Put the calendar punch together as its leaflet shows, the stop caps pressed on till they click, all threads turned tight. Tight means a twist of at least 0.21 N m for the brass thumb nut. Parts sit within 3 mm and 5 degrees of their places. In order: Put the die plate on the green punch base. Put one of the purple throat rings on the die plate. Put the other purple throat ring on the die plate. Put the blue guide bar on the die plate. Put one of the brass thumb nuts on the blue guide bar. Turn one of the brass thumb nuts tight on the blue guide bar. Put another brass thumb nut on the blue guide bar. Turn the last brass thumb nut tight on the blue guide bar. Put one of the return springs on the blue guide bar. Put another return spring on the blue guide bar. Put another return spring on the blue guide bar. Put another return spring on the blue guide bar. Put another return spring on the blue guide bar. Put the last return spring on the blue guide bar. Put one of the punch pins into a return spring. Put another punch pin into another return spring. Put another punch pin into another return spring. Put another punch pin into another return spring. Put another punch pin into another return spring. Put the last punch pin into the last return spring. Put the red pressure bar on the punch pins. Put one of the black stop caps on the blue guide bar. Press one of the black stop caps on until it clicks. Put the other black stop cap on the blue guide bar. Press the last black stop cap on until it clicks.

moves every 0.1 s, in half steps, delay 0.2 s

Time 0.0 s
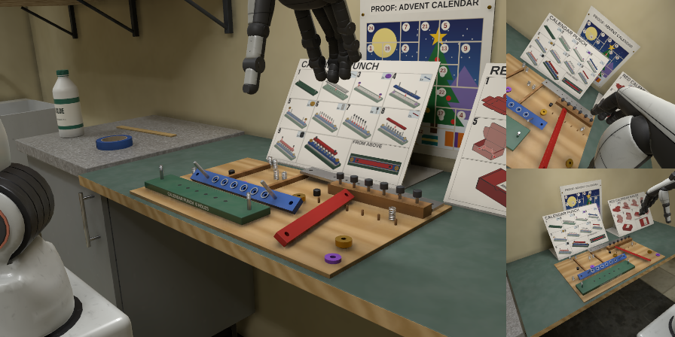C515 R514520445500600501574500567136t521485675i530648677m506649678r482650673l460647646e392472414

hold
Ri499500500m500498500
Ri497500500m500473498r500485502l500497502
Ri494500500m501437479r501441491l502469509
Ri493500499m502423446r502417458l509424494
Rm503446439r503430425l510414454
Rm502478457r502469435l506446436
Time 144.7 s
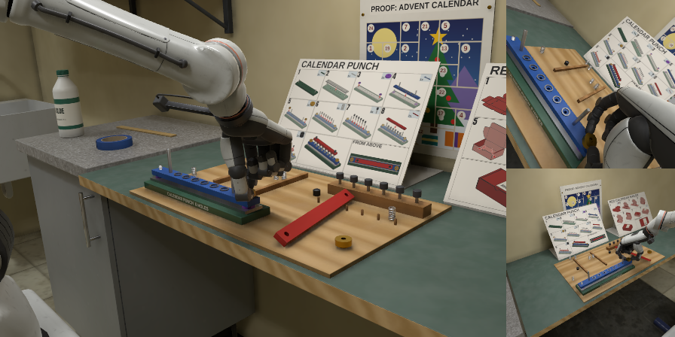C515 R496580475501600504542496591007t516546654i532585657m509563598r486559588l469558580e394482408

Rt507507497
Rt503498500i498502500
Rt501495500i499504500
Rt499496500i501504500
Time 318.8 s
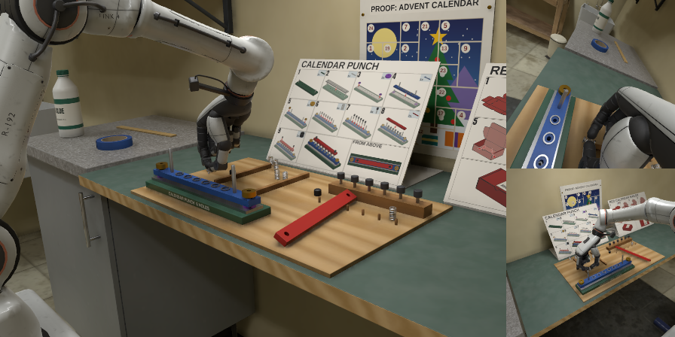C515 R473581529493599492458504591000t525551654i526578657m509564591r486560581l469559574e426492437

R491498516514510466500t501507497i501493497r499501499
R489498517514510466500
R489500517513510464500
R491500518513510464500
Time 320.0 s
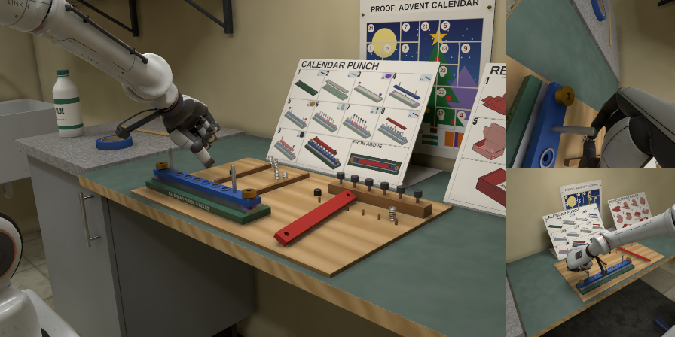C515 R471581541557582508481503598000t525551654i526577657m509564589r485561579l469559573e403483420

R498500505504502492500t500503499i501496498l501500500
R499502503503502490500m500500501r500500501l501500501
R499502503503502490500i501497498m500499503r500499502l501499502
R497500503504502492500r500499503l501499503
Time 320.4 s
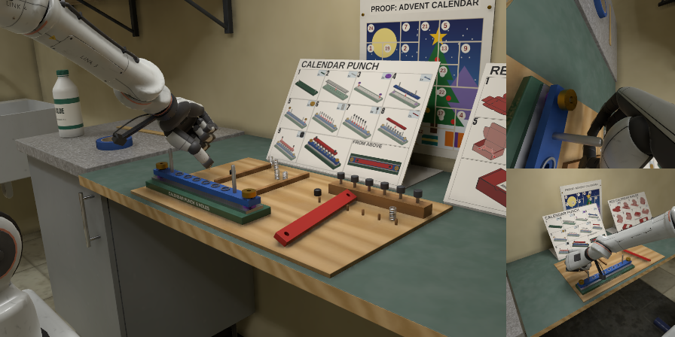C515 R471582542562578509483502599000t525551655i526577657m509564589r485561579l468559572e402483420

R498500505501502491500m500499503
R498502505503502490500
R498502505503502490500
R498502505503502490500
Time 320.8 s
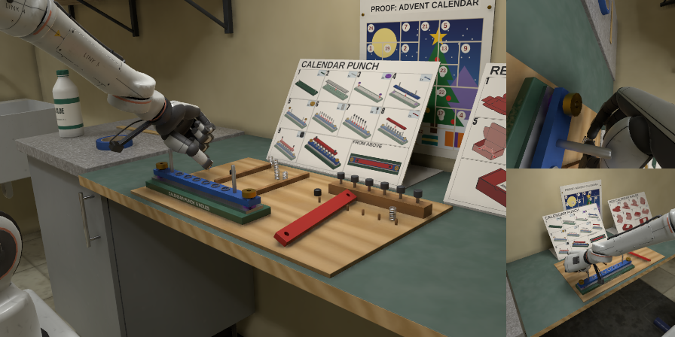C515 R471582544567574509485502599000t525551655i527577657m509563593r485560582l469558575e402483421

R498500507503504490500r500499501
R498500507503504490500
R498500507505502490500
R498510507506502487500t501503499
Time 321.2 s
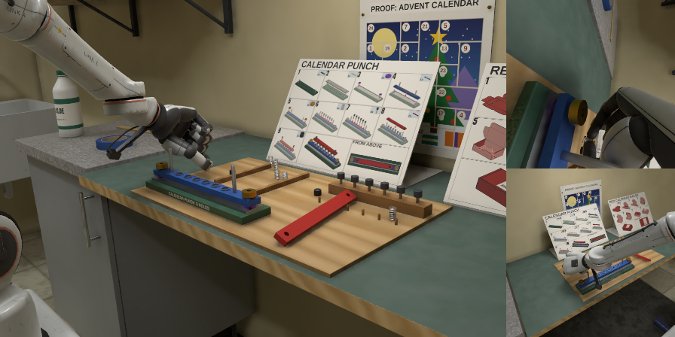C515 R470583545572569509487501599000t525551655i527577657m509563593r486560583l469558575e402483423

R497522510506506481500
R497522510505504484500
R498508505503500490500t500504498i500496498m500500499r500501499
Rm500501498r500501498l501500499
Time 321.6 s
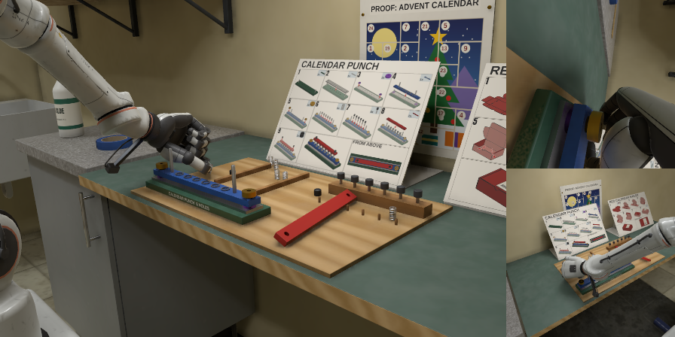C515 R470586548580559509491498600000t525551655i527577657m509563593r486559583l469558575e403484428

R499500496
Rt501505498i501495498m500501498r500501498l500501498
R503494501t501506498i501494497r500501498
R504486507t501507497m500500498
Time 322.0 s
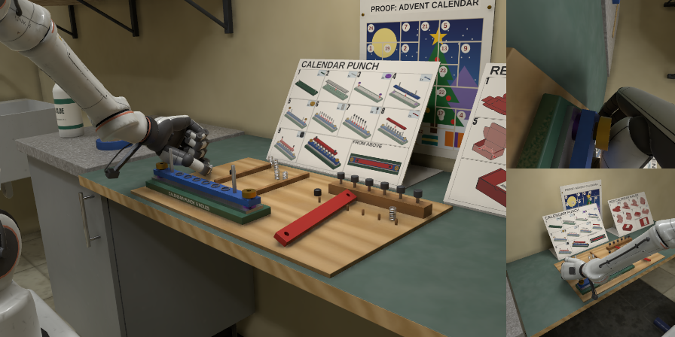C515 R470586548581559509490498600000t525551655i526577657m509564591r486560582l469558574e403484429

R506480513i501493496r500501498
R509478514502500499500t501505498i501495497l501500499
R509478514t501503499i501497498m500500501r499500500l501500500
R509478514m500500502r500499502l501499501
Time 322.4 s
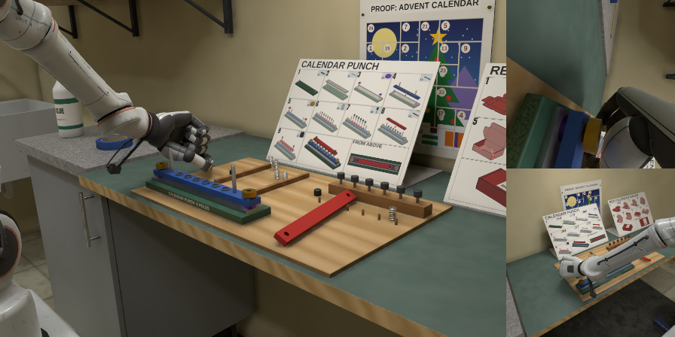C515 R471583550581558509490497599000t525551655i526577657m509564589r486561580l469559573e403484429

R508482510m500499503l501499502
Rr500499502l501499502
Rm500500502
hold
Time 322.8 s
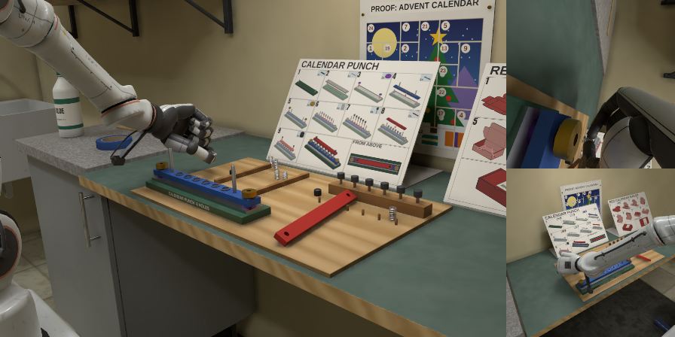C515 R473580553581558509490497599000t525551655i527577657m509563592r486560582l469558574e403485430

Rm500500501r500500501
hold
hold
R501498496
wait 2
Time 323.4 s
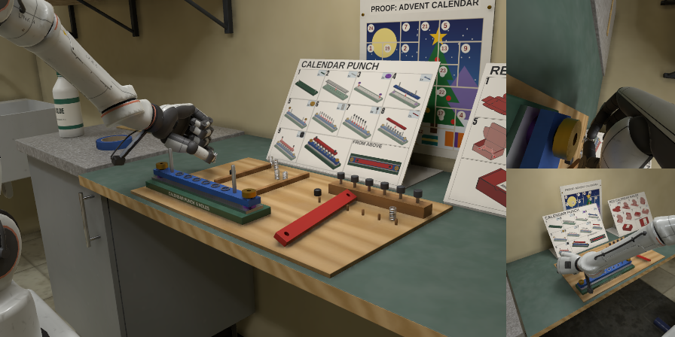C515 R473580553581558510490497599000t525551655i527577657m509563593r486560583l469558575e403485430

hold
R501500497
R501506497
R501510497
R499510498
R499508498
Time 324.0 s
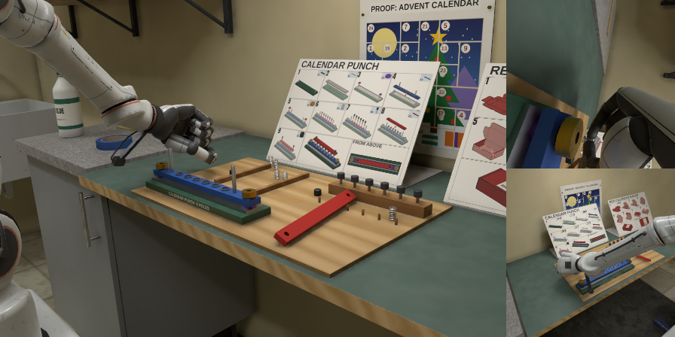C515 R473581553581558510490497599000t525551655i527577657m509563593r486560583l469558575e403485430

R499508498
R501508497
R501508497
R501510497
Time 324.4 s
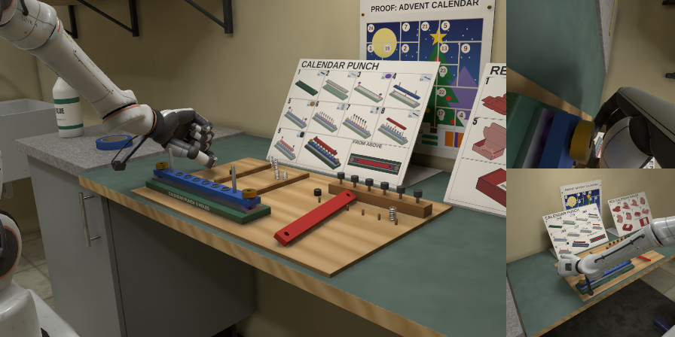C515 R473583553581558510490497599000t525551655i527577657m509563593r486560583l469558575e404485432

R499510498
R499510498
R499508496
R501508496
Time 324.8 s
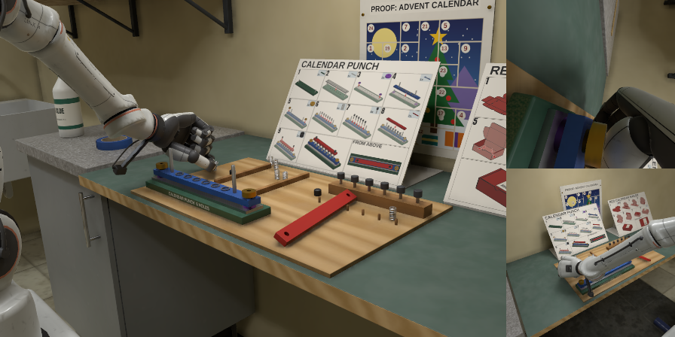C515 R473586553581558510490497599000t525551655i527577657m509563593r486560583l469558575e404485433

R501506497
R501504497
R501498497t500504498i500496498
Rt501504498m500500499r500500499
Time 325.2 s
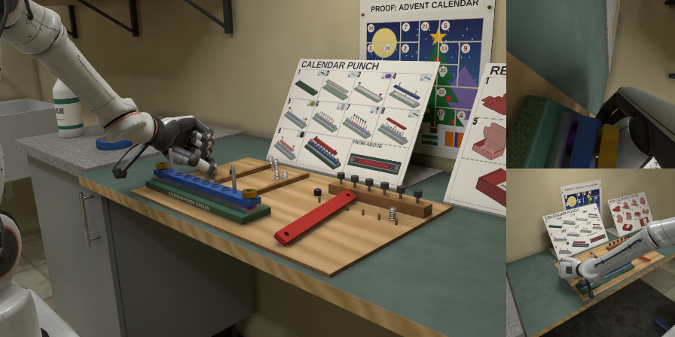C515 R473587553581558510490497599000t525551655i527577657m509563593r486560583l469558575e404486434

Rm500500498r500501498l500501499
R499498498m500501498
Rl500501499
hold
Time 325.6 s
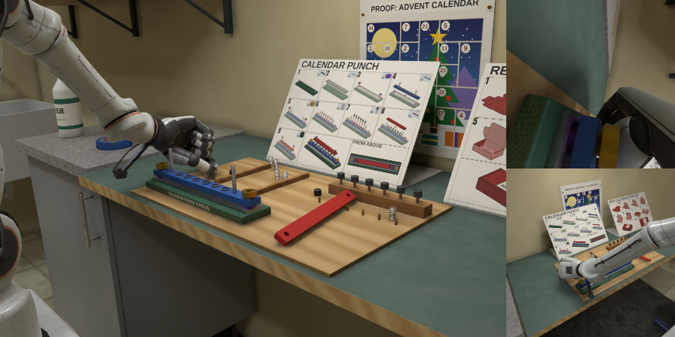C515 R473587553581558510490497599000t525551655i526577657m509563592r486560582l469558574e404486434

R499498498t500503499i500497499
R497496503m500499501r500499500l501499501
R493496511r500499501
R494498508m500499502
R499500503
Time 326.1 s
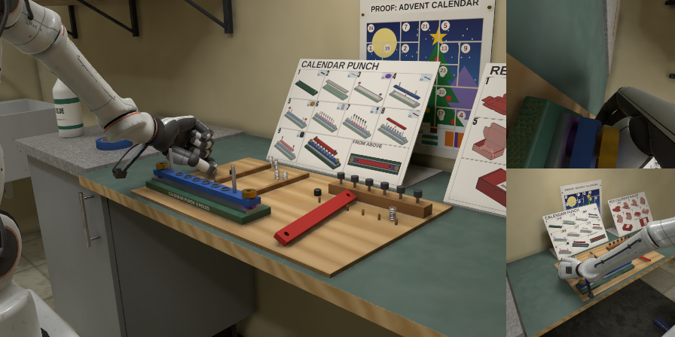C515 R473587554581558510490497599000t525551655i526577657m509563592r486560582l469558574e404486435

R499500498
R499502498
hold
R501500497i501496498r499500501l501500501
